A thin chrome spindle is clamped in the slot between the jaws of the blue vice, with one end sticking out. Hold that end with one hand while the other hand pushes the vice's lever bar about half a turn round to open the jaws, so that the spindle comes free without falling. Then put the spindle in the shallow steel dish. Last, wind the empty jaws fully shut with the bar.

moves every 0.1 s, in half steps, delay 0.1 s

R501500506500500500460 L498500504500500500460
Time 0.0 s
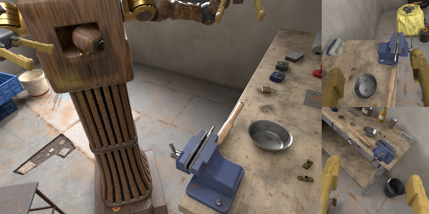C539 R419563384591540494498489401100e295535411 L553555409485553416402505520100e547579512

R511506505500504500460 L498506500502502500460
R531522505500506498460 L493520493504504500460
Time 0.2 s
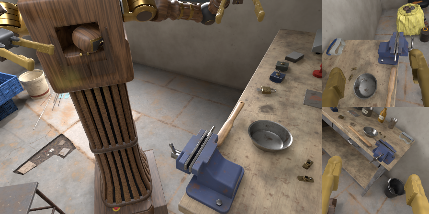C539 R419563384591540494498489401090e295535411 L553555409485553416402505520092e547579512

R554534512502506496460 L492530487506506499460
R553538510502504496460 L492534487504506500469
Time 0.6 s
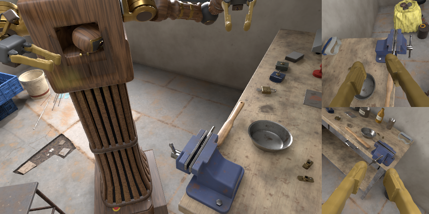C539 R426568383592538491495490401019e305517408 L552561406483555418403505523032e548579512

R532530502500510496500e612444455 L489526491504506500500
R536534500500512496500e611468446 L489530487504506500500
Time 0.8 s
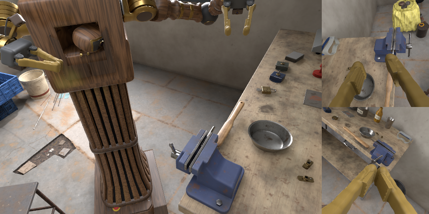C539 R429571383592538489492490401000e316506407 L551563406482556419403505525032e547579512

R558548498499514494500 L488546479506508497500
R580566497499518492500 L485564472508510497500
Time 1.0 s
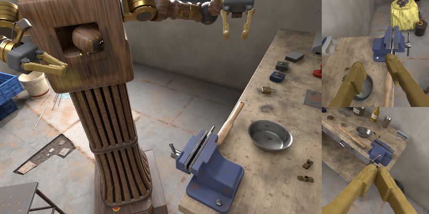C539 R432574382592536486489490401000e325500405 L550566404481557420404505527032e547579512

R596578495499520490500 L482578464510512497500
R604582493501520490500 L482584462512512499500
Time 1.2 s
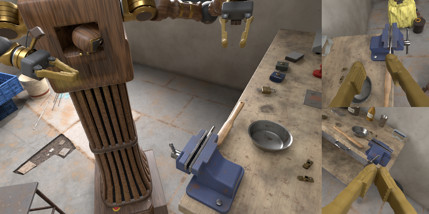C539 R439580381592535481483490402000e340498399 L548573401479560423405505530032e548578512

R604582493501520490500 L478582462512512499500
R604582493501518488500 L476580464510512497500
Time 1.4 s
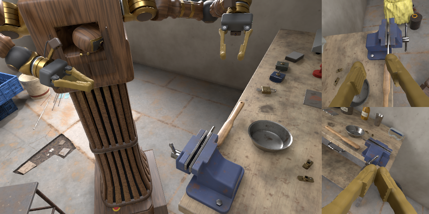C539 R449587380591532475477491403000e357502392 L547580397476563426406504534032e549577511

R604580493501518488500 L476580464510512497500
R604580491501520488500e608622458 L478580464510512497500
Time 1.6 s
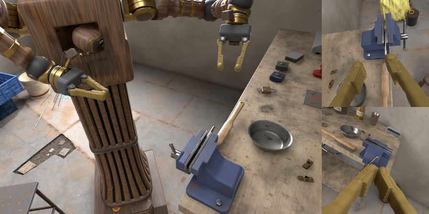C539 R457595379591529470471492405000e371509386 L545588393474565429407504537032e550575509

R603578489503520488500e589628466 L476580462512514499500
R603578487503520490500e580628477 L476580462512514499500
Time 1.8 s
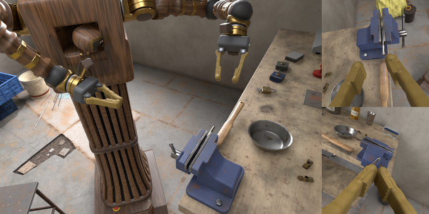C539 R467602378590527465466493406000e382519383 L543595390472568432409504541032e552572506

R603578485503520490500e565634483 L474578463512514497500
R603576483501518490500e542652483 L474578465510512497500
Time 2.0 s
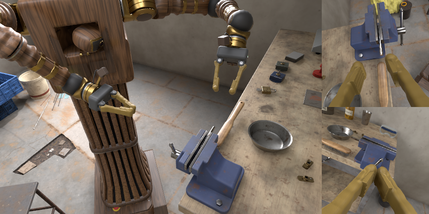C539 R476609376588524460460495409000e390529381 L541602386470571436411502545032e554568502

R596570479501518490500e518662484 L474572467510512497500
R586562476501518490500e505660493 L475564471510512499500
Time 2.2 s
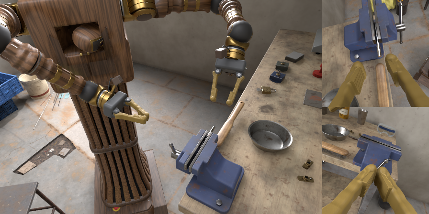C539 R485616375587522455455496411000e396541380 L539610382468573439412502548032e556564497

R566548475501516490500e496638500 L477548476510510497500
R548534477501514492500e497604506 L482534484508508497500
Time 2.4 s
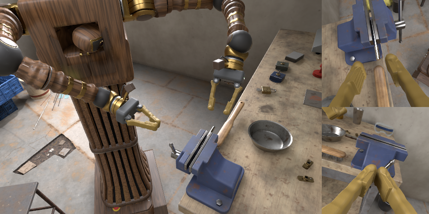C539 R493622373585519450450498414000e397555380 L537616379466575443414501552032e558559490

R526518483e494562505 L487518493
Re492532501
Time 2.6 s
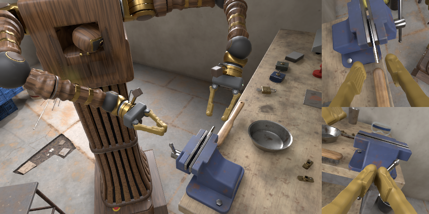C539 R497625371583518447446499416000e398565380 L536619377466577446416500554032e559555485

R502498498
hold
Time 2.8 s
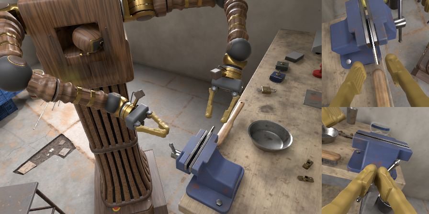C539 R498626370583517446446500416000e398568381 L535620376466577446416500554032e559554483

hold
hold
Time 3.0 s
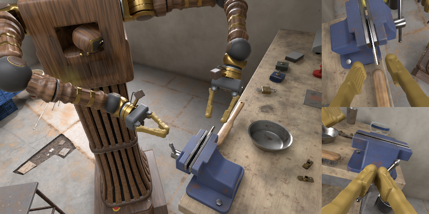C539 R498626370583517447446500416000e397568381 L535619376466577446416500554032e559554483

hold
R498496504 L497494510
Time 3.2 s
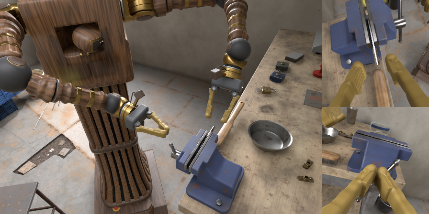C539 R498626370583517447446500416000e397568381 L535619376466577446416500554032e559554483

L497494512
hold
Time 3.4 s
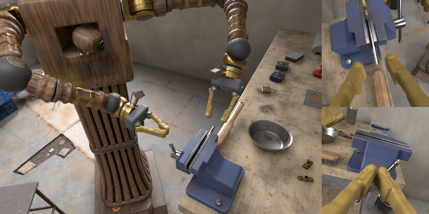C539 R497625370583517447446500416000e397568381 L535619376466577446416500554032e559554483

R498496504 L499494510
hold
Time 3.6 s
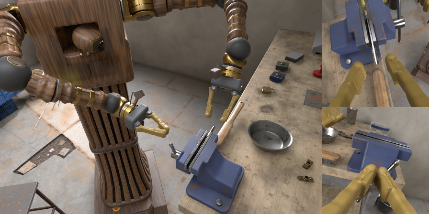C539 R497625370583517447446500416000e397568381 L535619377466577446416500554032e559554483

hold
hold
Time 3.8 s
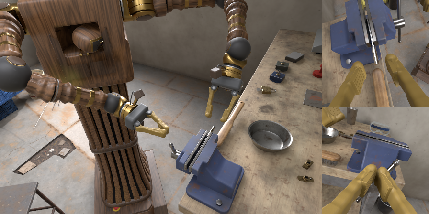C539 R497625370583517447446500416000e397568380 L535619377466577446416500554032e559554483

R504500502 L494508499
R510504497e496524502 L487518487500500500496
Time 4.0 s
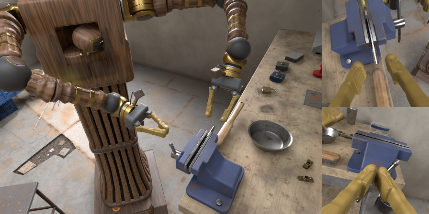C539 R497625370583517447446500416000e397568380 L535619377466577446416500554032e559554483

R519508492e494538505 L481530478
R523510485e493550507 L479532476500500500493
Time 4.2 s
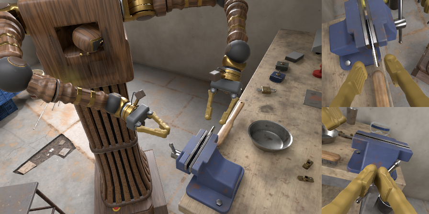C539 R499626369583517447446500416000e397568381 L534621375465577446416500554028e559553481

R526510483e491552509 L482530482
R526508483e493550511 L487522487
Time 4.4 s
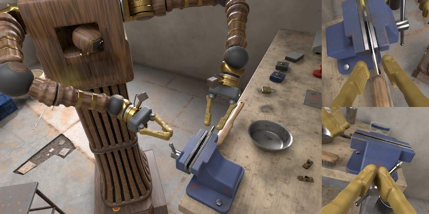C539 R501627367583517446446500416000e397572381 L533625372465577446416500554022e559551476

R525506487e501538512 L492512497
R521504490e509528513 L496502502500500500478
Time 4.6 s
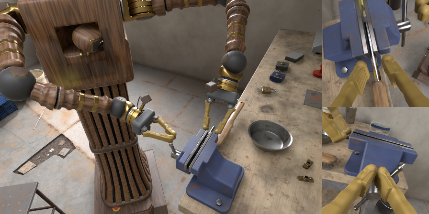C539 R503628366583517446446500416000e396576382 L531627370465577446416500554022e558550472

R517502494e507518511
R512500497e505520509
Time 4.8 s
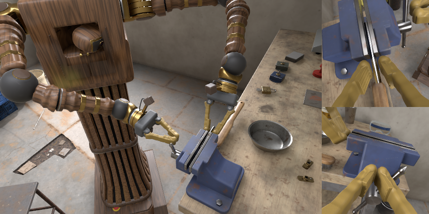C539 R505629364583517446446500416000e397578383 L531627370465576446416500554007e558550471

R506498499e499516506
hold
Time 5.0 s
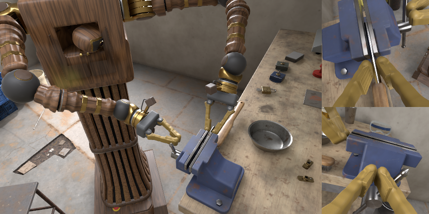C539 R506629364583517447446500416000e397579383 L531627370465576446416500554006e558550471

hold
hold
